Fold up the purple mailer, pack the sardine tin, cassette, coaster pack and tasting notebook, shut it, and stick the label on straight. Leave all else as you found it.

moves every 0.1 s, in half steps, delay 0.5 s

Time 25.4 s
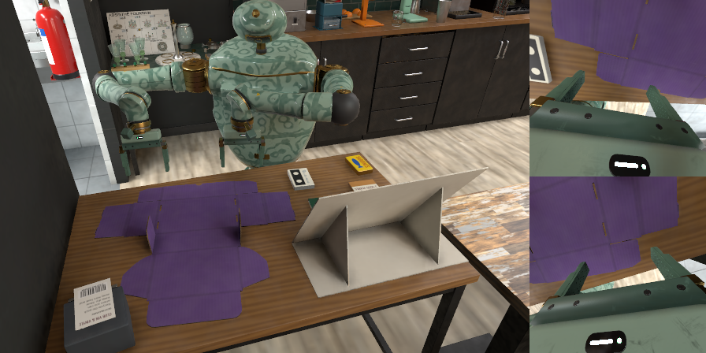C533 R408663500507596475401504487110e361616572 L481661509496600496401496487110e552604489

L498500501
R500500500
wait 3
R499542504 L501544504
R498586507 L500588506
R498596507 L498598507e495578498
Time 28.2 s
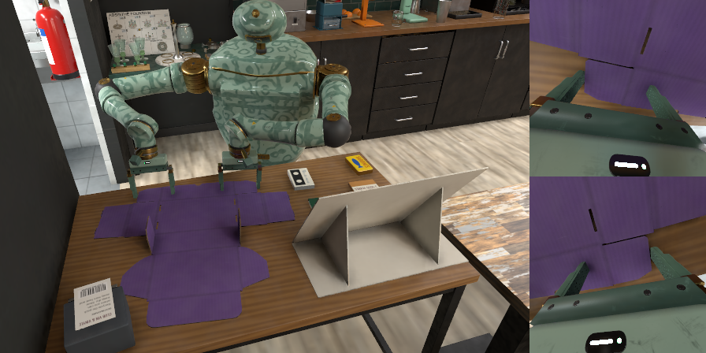C533 R409685502506597475401503487110e361623572 L478684510498600496401497487110e548622489

R511466502 L491466499
R514468504 L489466500
R516470503 L487468498
R516472503 L487472500
R500490500 L503488501
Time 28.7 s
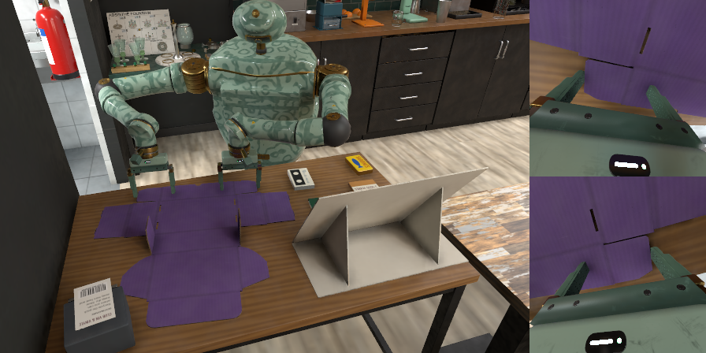C533 R410683501506597475401503488110e362623572 L478683509498600496401497487110e548621489

R482510498 L520508503
R480522497 L522522503e525526498
R489524500 L511526502
R496526501 L503526503
R498526501 L501526504
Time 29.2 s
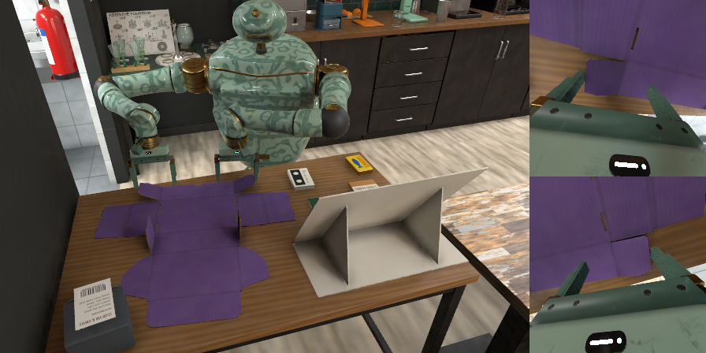C533 R412676502506597475401503487110e361620571 L476675509497600496401497487110e546615489

R503516501 L500516500
R505502502 L497504499501502502500
R511484502501500496500 L489486500500502506500
R516470503501500491500 L485472499499500509500
R516462503502500487500 L485462499498498513500
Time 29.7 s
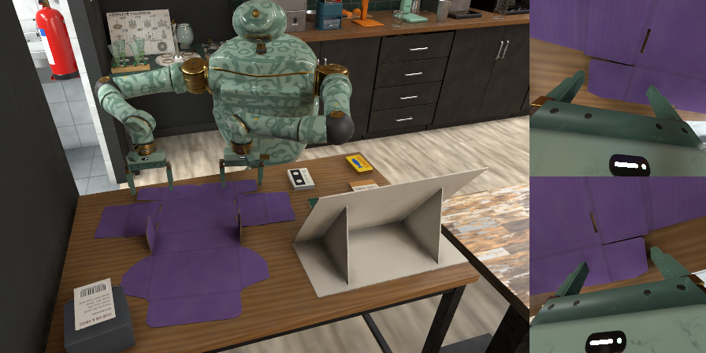C533 R408682501507597475401504487110e361622573 L480682510496600496401496487110e550619489

R520460503502500482500 L482456498497500516500
R525460504503500480500 L478456497497500520500
R529460504503500478500 L475458496497500522500
R534464505502500476500e498486507 L471462496498498524500
R534466505503498473475 L466466495496500525475
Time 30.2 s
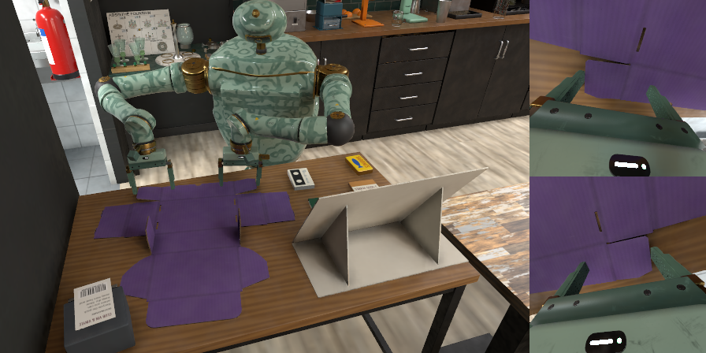C533 R410680501511596475401508487110e361622573 L478679510492600496401492488110e550620489

R540476505503500471500 L461474497495500527500e509530501
R547492507504500469460 L456488495496500531460
R547518507503500471463 L454514495497500529463
R543538506503500478476 L454538495497500522468
R541554507502500487500 L459554498498500513500
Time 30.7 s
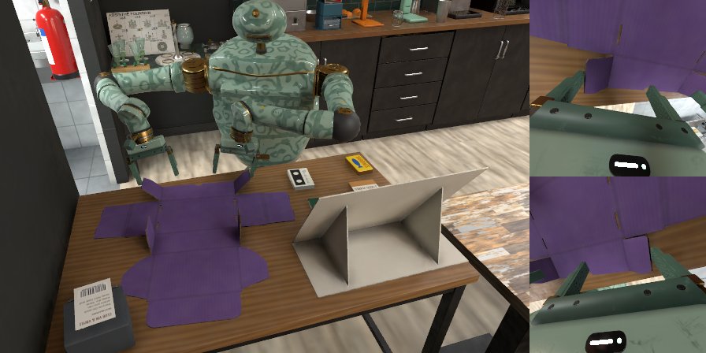C533 R416669502526594477404524488110e361618575 L472669509476597494404475488110e554617489

R536558506 L465560498498500507500
R525542504 L478546499
R511522502 L492524501
R503510501 L498510501
R503508501 L500508500
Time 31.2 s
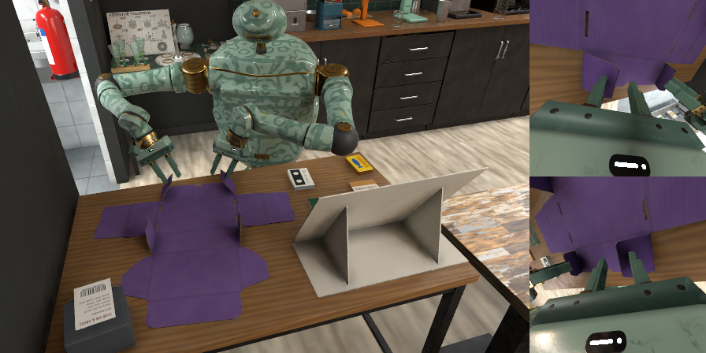C533 R427672504547586480412546489039e361620575 L461671507455589491412454489038e554629490

L500506500
R503506501
hold
hold
R489460500501500508515 L511462502502500489516
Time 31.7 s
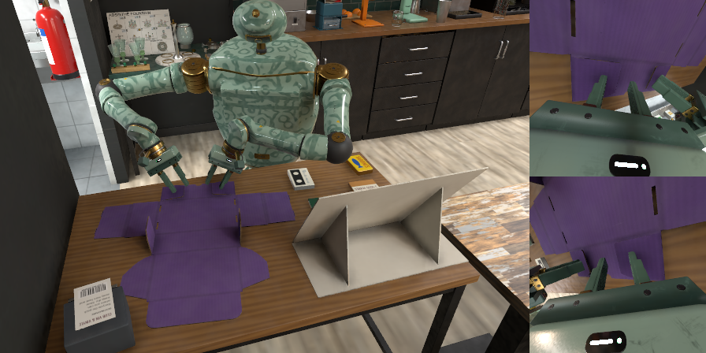C533 R431680504548585479412547489039e361624573 L457680507454588490413453489038e551637492

R476418498499500520529 L526420501503500480530
R464400489496500525500 L538402499502500476500
R457414481498500524510 L549416493499500475510
R439446460499500522500 L568446476498498475500
R423478440501498521511 L588476462494498479511e554454498
R415496428503498520500 L602494453493498479500e572476500
R412500425501500521511e511492458 L607502449492498477511e576480505
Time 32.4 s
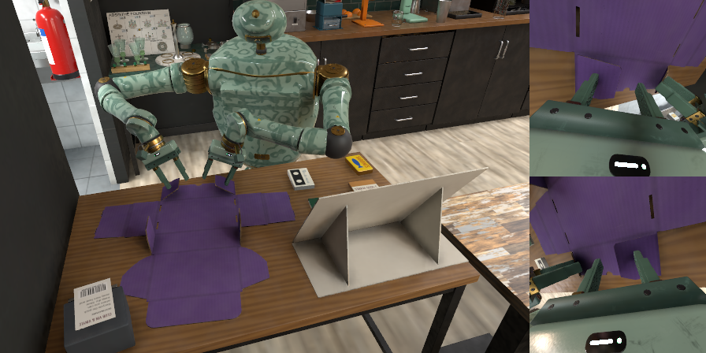C533 R429673504542588479409540489068e361621573 L459672507460591492409459489068e550628490

R410502426500500519500 L609504448490498478500e577480509
R410502426500500519510 L609504448490498478511e577482513
R409504424501500521500 L609504448491498480500e576486517
R415502428499500520500 L601502451493498479500e568488518
R446500456498500513500 L565500468495498487500
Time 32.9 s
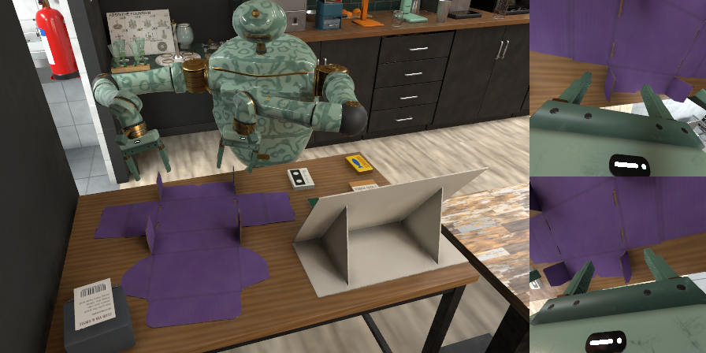C533 R412661492525595479403522488089e362617566 L478660500478597488403477489089e560612489

R478496485
L504498501
hold
hold
hold
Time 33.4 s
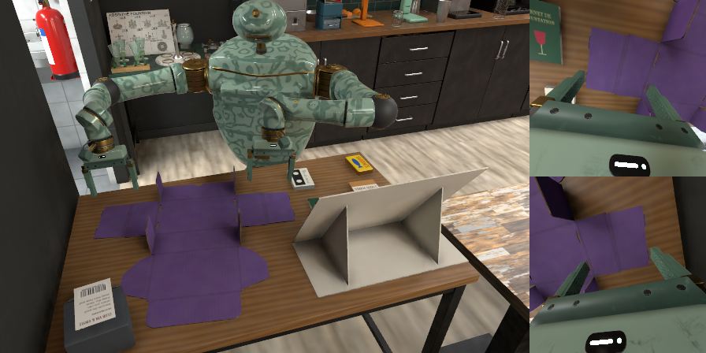C533 R389663473509598481401507487110e367616553 L505661487495598480401493488110e580608492

R501544497 L500542500
R501586497 L502584499
R501598497 L502596499
R502578499 L503578501
R501548502 L501548504
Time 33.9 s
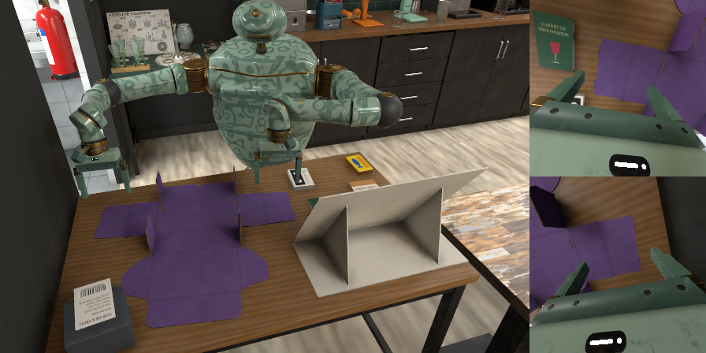C533 R387662470507598480401504487110e368616552 L509661485498598479401495488110e582608493

R501526502 L501526502
R500514500 L501514502
R500512500 L501512502
R501512502 L501512502
R501510502 L500512500
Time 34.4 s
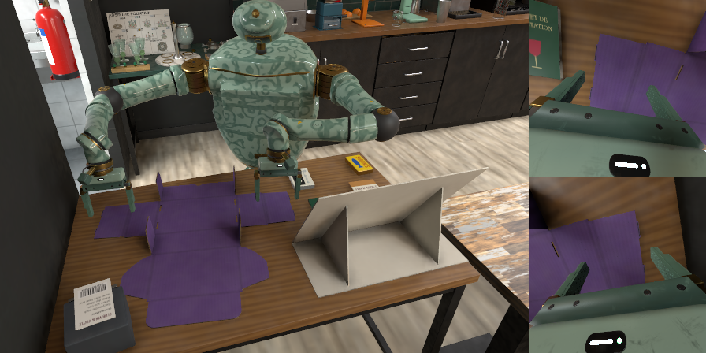C533 R387680470507598480401504487110e368623552 L509678485498598479401496488110e582620493

R501506502
hold
hold
R501502502 L498502501
R504500501 L496500499
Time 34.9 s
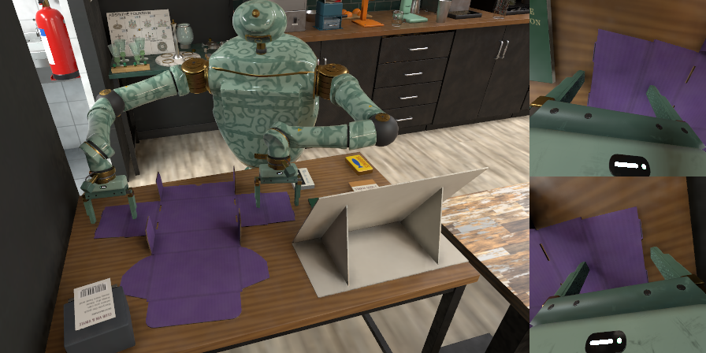C533 R387685470507598480401504487110e369626552 L509684485498598479401495488110e582623493

R514500504 L487498498499500503500
R523500505 L478498497
R518500502 L483500500e487510498
hold
hold
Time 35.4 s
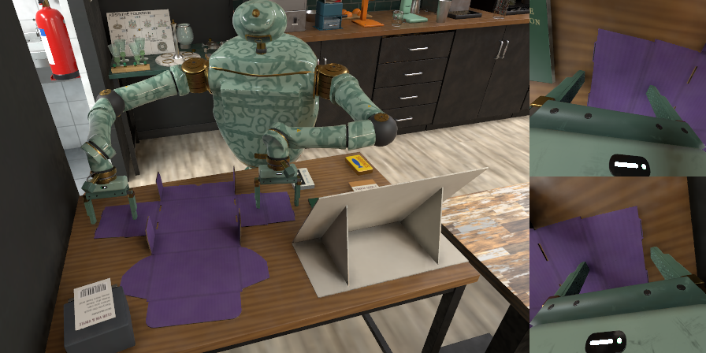C533 R387685470506598479401503487110e369626552 L509684485499598479401496488110e581623493

L498500501
R504496501 L498498501
R507486502 L496486499
R511472500 L494472500
R513464502 L490464501
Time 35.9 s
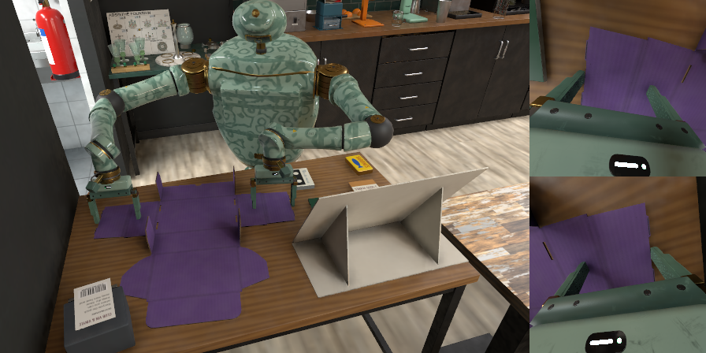C533 R390685470506598480401503488110e369626552 L506684484499598479401496488110e578624492

R516464503 L487464500
R520468503 L482466498
R522468503 L480466499
R524470502 L478468497
R527472503 L476472498
R529476503 L473474497
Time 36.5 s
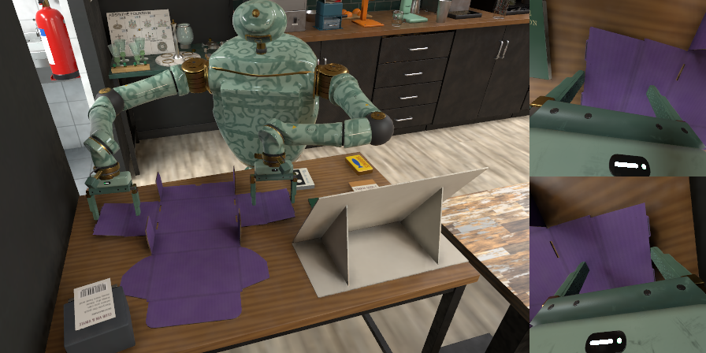C533 R390681470505598480401503488110e369624552 L506679484499598479401497488110e578621492

R531478504 L471476496
R533480503 L469478496
R533484503 L471480496
R524490502 L480488497
L489496500
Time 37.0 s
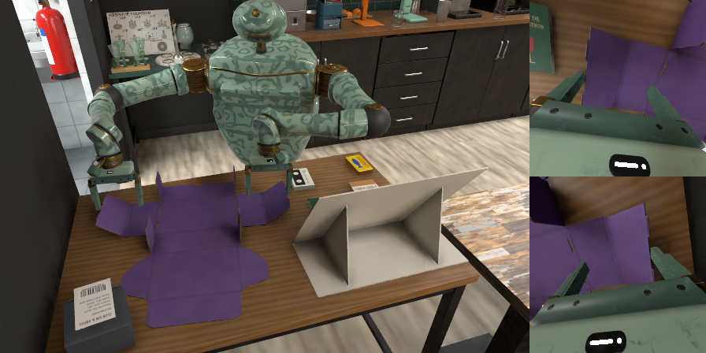C533 R394672471505598480401502488110e369621551 L502671484500598479401497487110e574614490

hold
hold
R485478499 L518474502501502502500
R470454498501494497500 L531450504501506502500
R473452508500486500500 L517452500499514503500e525482506
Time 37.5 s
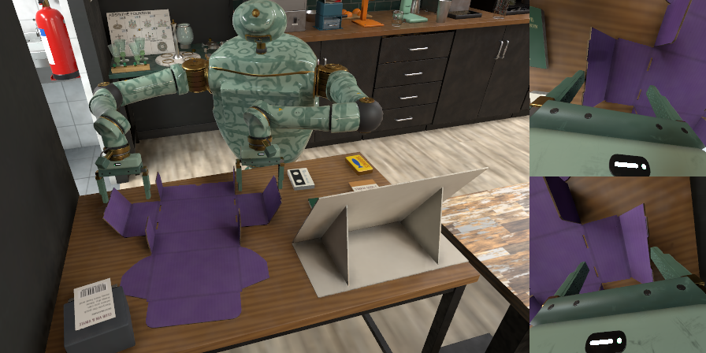C533 R400667472505598480401503488110e369619549 L496666483499598479401497487110e568610489

R491472516501478502500 L490472497498524501500e500504500
R503488520503472503500 L468488494497532499500
R510494522504466505500 L455492493498538501500
R516496526502464506500 L451496494498540501500
R516498528502464506500 L451498494498540501500
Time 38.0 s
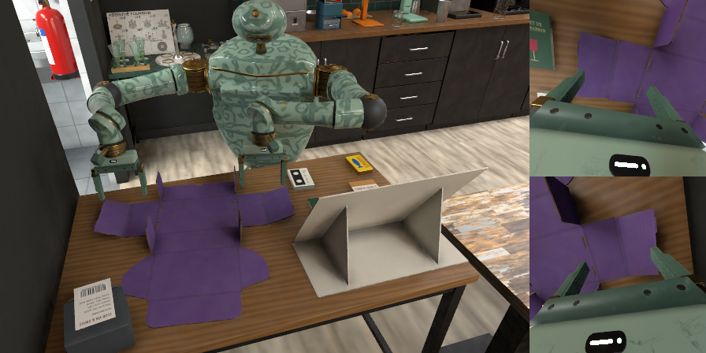C533 R397663471506598480401504486110e369617550 L499661483498598479401496490110e572607490

R516500528504464505500 L453498493498538501500
R516500526504464505500 L452498492498538501500
R518500526504464505500 L450498492498540501500
R518500527504464505500 L451498494498540501500e461528499
R516498528502466506500 L453496493496538501500e462528501
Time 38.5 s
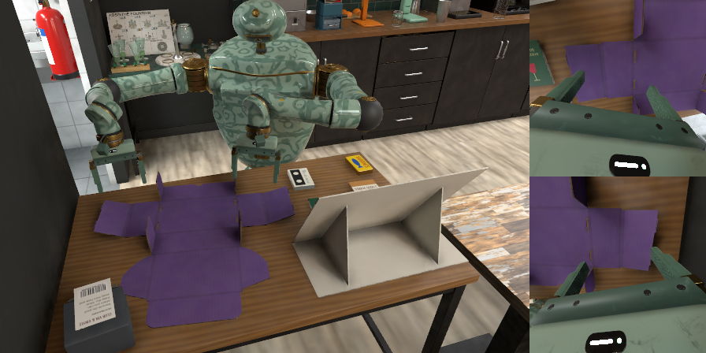C533 R398659476508598484408501461110e368616552 L491657482492598479402496519110e567610489

R516498526501464504500 L453498493496538501500e460524501
R516498526503464503500 L453498493498538501500e459520504
R516500526504464505497 L453498493498538501500e459520504
R516500526504464505500 L453496493496538501500
R516500528504464505500 L452498496496540501500
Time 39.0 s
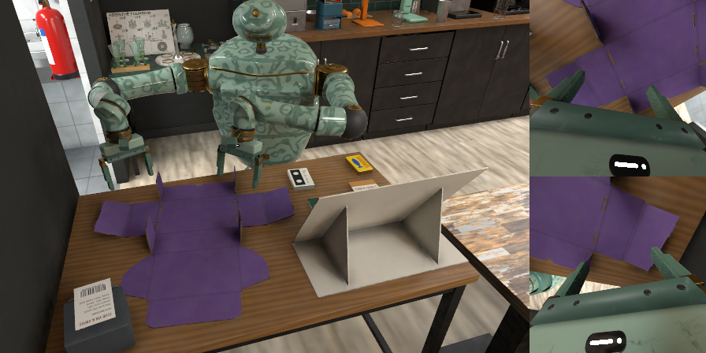C533 R402659483508599489426498433110e367616554 L478656480485597483415497553110e557615489

R516498528502464506500 L452498496498540501500
R516498526502464506500 L454498495498538501500
R516500526504466505500 L453496493498538501500
R518500526504466505500 L453498493496538501500
R516500526504464505500 L454498495496538501500
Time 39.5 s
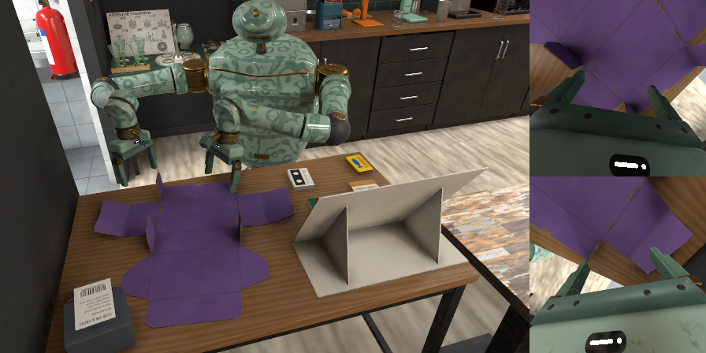C533 R406659490507600493452497412107e366616555 L465656478480597487439498579110e546621490

R516498526503464503497 L458498496496536499500
R516498526501464504500 L473496497498524501500
R515500524501466504500
R510500517501478504500 L500498500
R505498507
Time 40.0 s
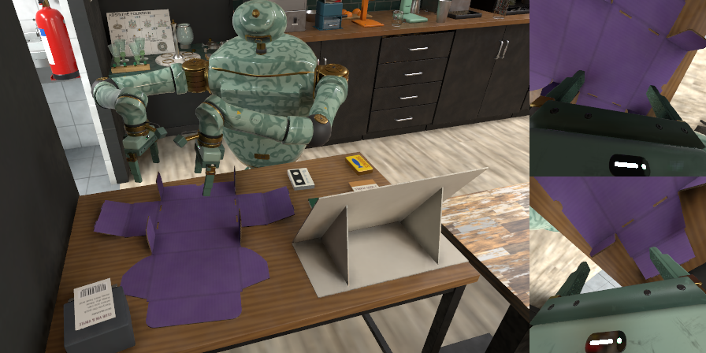C533 R410659497503600497483498402107e366616556 L453656476477597494471499596110e534623493

hold
hold
hold
hold
hold
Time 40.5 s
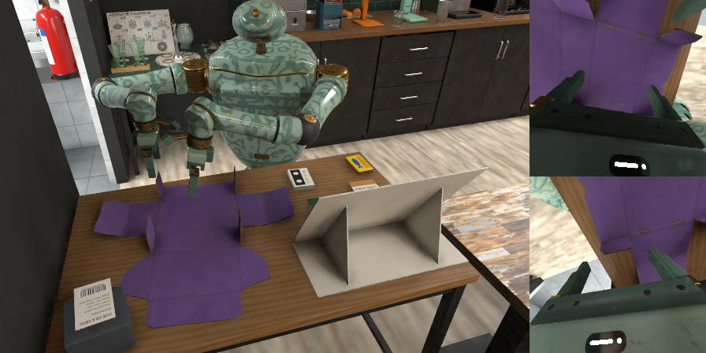C533 R414659503500600499512499401104e366617556 L447655475476597497488500599110e527623495

hold
hold
L501496502
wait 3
R501530502 L482536498498500511500
R499560504 L464574496497500520500
R499574504 L458592496496500525500
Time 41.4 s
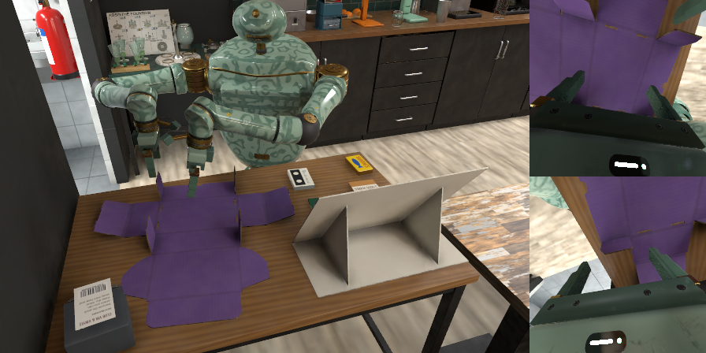C533 R414659503500600500512500401104e366617556 L447655475476597497488500599110e527623495

R499572503500500500500 L459584498496500525500
R499572504e501526508 L468570499498500518500
R499568504 L474556499
R499542503 L483538500
R501514502 L492522501
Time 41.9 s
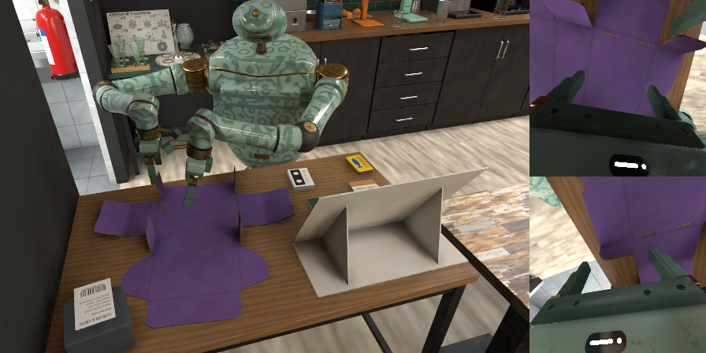C533 R414667503500600500512500401104e366620557 L442665475467594496488500599110e527629496

L498512501
L498510501
L496510501
L496510501
L498510501
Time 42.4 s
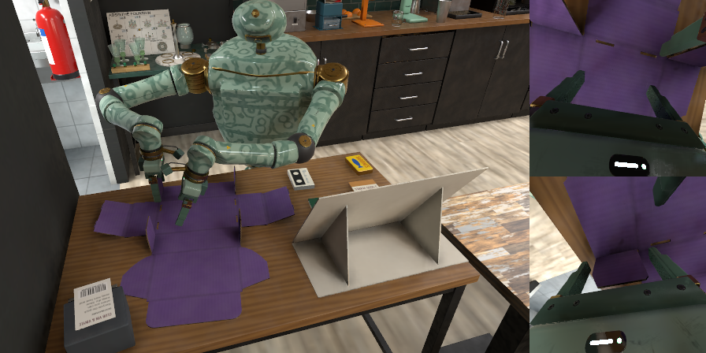C533 R413682504500600500512500401104e366627559 L435680474458591495488500599110e525641501

L498510501
L498514501
L496518501
hold
hold
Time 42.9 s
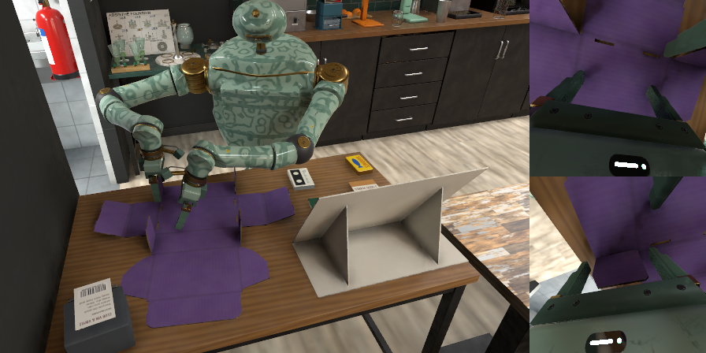C533 R413682504500600500512500401104e366627559 L434683474458591495488500599110e525643502

hold
hold
hold
R497502497
hold
hold
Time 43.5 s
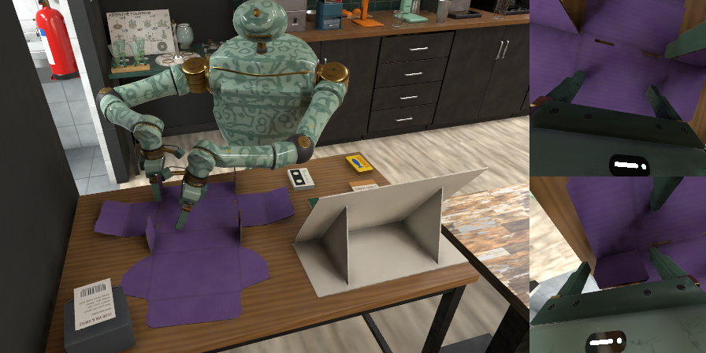C533 R414682504500600500512500401104e366627559 L434683474458590494488501599110e524643502

hold
R500492489 L499520503
R501486480 L501520504
R502484476
R501482478 L501522504
R501476478
R501472474
R503468467
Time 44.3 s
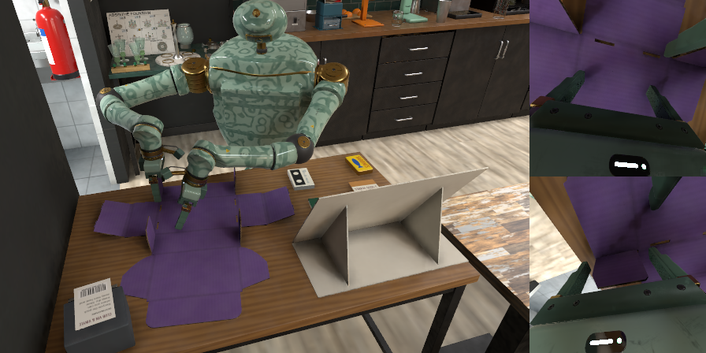C533 R414682503500600500512500401104e366627558 L434683474458590494488501599110e525643502

R506466462
R504468452496502499507
R505472443
R506476439491500499500
R507484436487500500500
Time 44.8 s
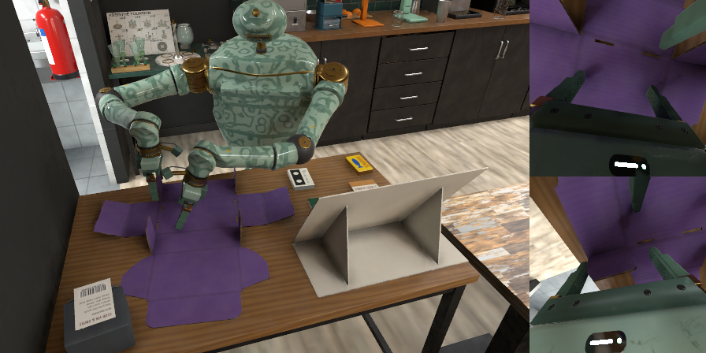C533 R414676498500600501512501401107e368625553 L434683474457590494488501599110e525643502

R507494436485500499500
R505502437485500499500
R505510443
R504514452494500500510
R502512470
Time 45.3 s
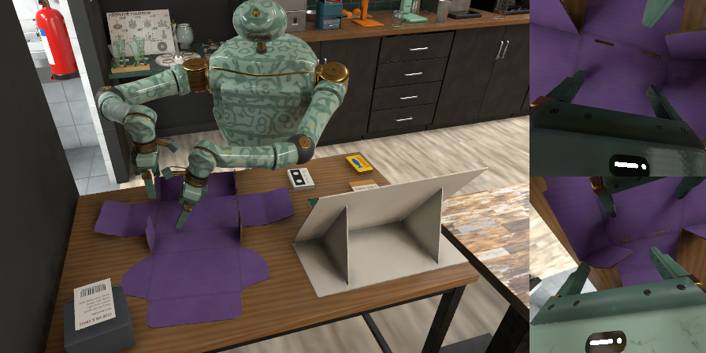C533 R416667488500600502512502401106e373621544 L434683474457590494488501599110e525643502

hold
R498508494496500499494
hold
hold
hold
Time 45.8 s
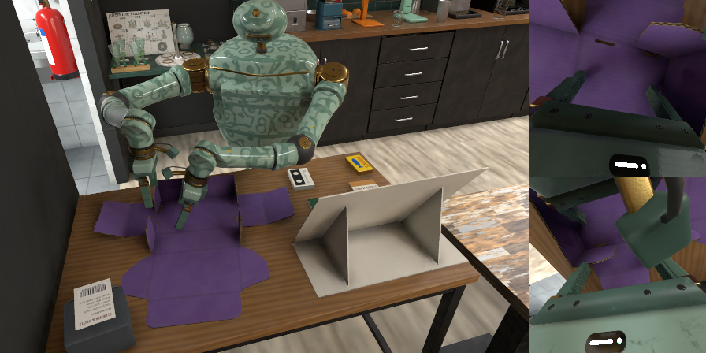C533 R417666473501600495513495401106e379622536 L434683474457590494488501599110e525644502

hold
L514480504506502498500
L527438505509504497500
L536402504513506500500
L538400512515508501500
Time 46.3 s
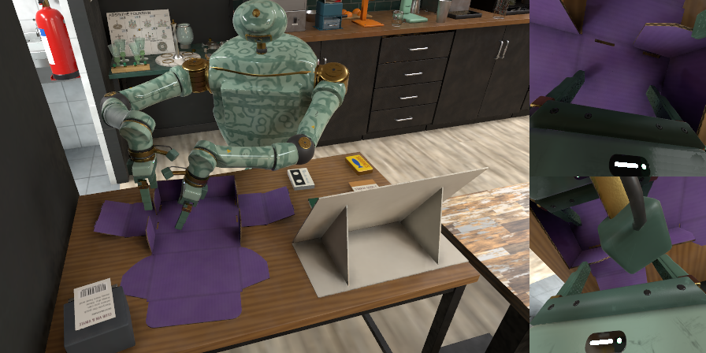C533 R417666472501600495513495401105e379622535 L434683474457590494488501599110e525644502

L536410523517508500500
L527426539517508500500
L510456564513506502500
L495486582509504501500
L483520566
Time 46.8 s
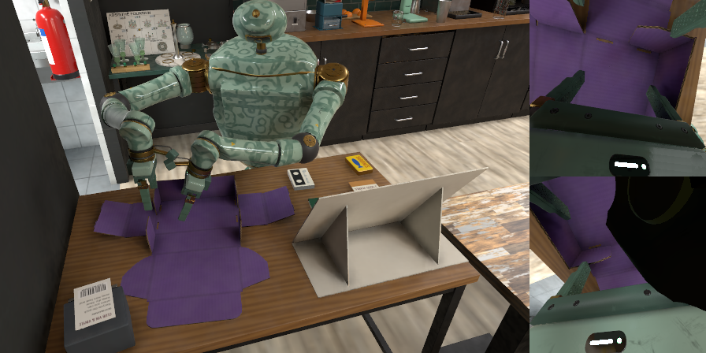C533 R417666472501600495512495401104e379622535 L439672475457590500490496599110e529639498

L477544531504502499500
L473560503
L472566487
L474562482
L480554480
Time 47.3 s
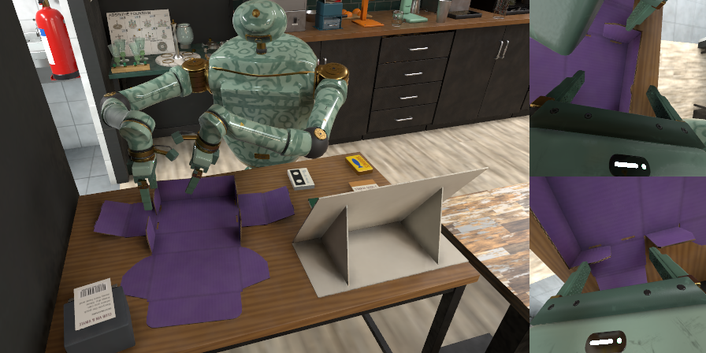C533 R417666472501600495512495401104e379622536 L444657488456589512495484599110e534634495

L486540484
L490530489
L494520494
L497514497
L497512499
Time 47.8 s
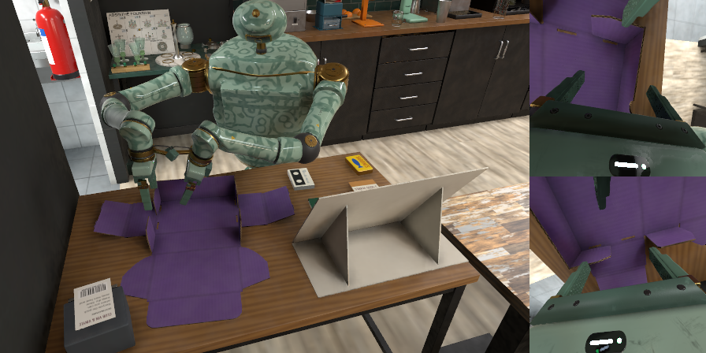C533 R417666472501600495512495401105e379622536 L437672489457589514496482598110e528641499

L497512499
L496512501
L496512501
L496516501
R499504496 L494520502
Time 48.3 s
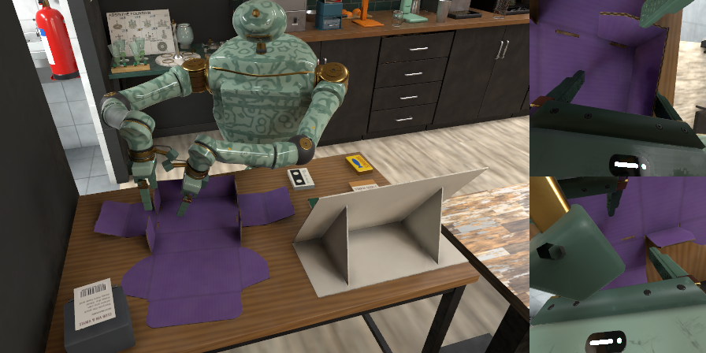C533 R417666472501600495512495401105e379622536 L434679486457589514496483598110e525644502

R502478487
R504452469496502499500
R506458434
R511482405497500499500
R512498390
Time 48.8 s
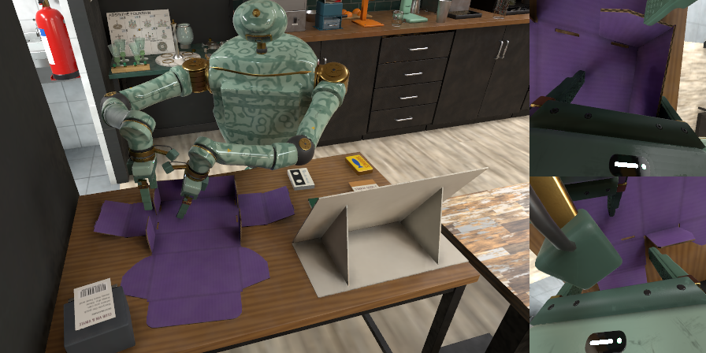C533 R417666472500600494513494401104e379622536 L434681486457589512496484599109e525645502

R511500394496500501500
R506502434
R501502474
hold
hold
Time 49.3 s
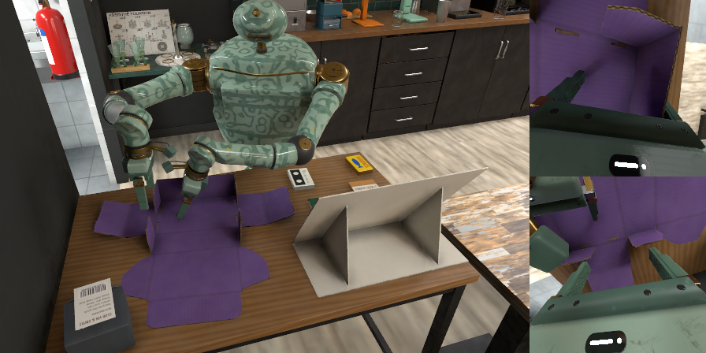C533 R419659460501600493512493401104e387618527 L434681486457589510495486599110e525645503

hold
hold
hold
R497504499
hold
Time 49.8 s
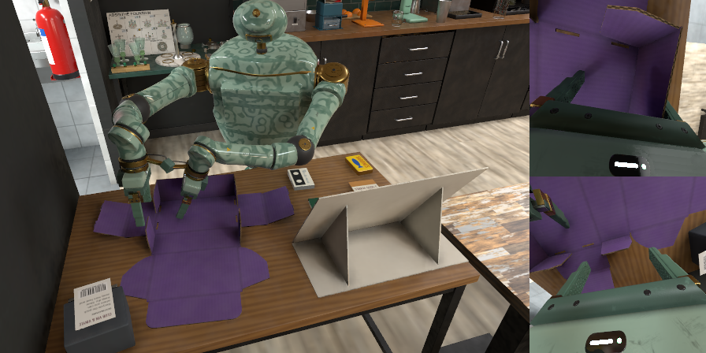C533 R421658445501600492512492401104e400617518 L434681486457590510495486599110e525645502

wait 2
R499530496 L501520502
R498560494 L503522501
R500574494500498500500
R501572496 L503522501
R501572496499498498500
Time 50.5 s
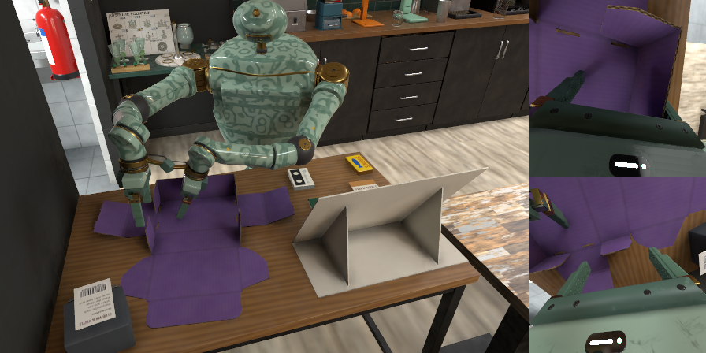C533 R421659445500600491512491401104e400617518 L434681486457590510495486599110e525645502

R499568496
R498540505
R497508516
R497492520
R495488523
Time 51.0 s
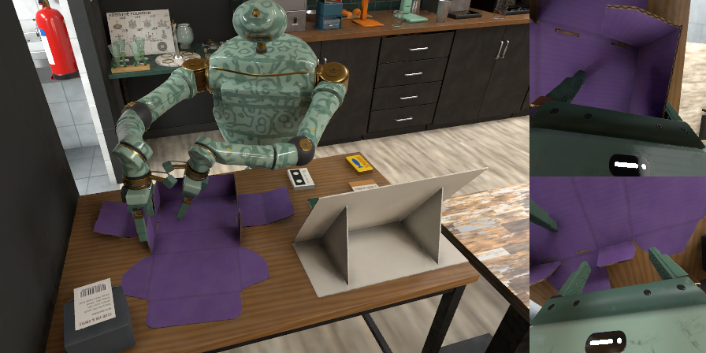C533 R421672445500600491513491401104e401625519 L434681486456589510495487599110e526645502

R495482523503500501500
R497474522
R494472525506500500500
R492472532509500501500
R491472541513500502500
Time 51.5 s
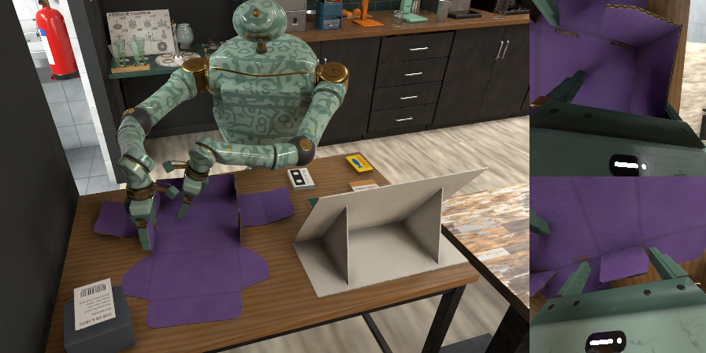C533 R420680447501600491513491401104e398629521 L434681486456589510496487599110e526645502

R492472550515500501500
R490478555517498500500
R489486557518498502500
R489496559518500502500
R490506557518500502500
